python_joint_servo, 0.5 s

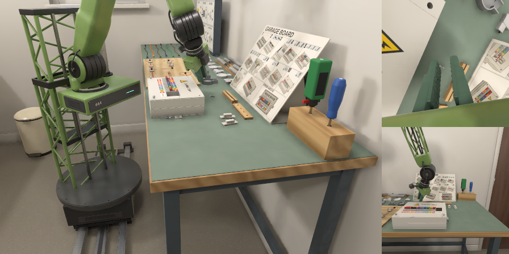R joints -1 25 130 51 36 -42, 630 119 69, -1 46 -89, 3 89 46, 18. Torso joints 558. Base. Camera 1152 -794 377, -48 76 -45, 84 54 0
arm.servo_j([-0.015, 0.441, 2.267, 0.885, 0.635, -0.735])
arm.gripper.move(0.018)
torso.move(0.558)
base.move(0.000, 0.000, 0.000)

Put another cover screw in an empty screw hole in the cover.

arm.servo_j([-0.143, 0.462, 2.231, 0.330, 0.416, -0.661])
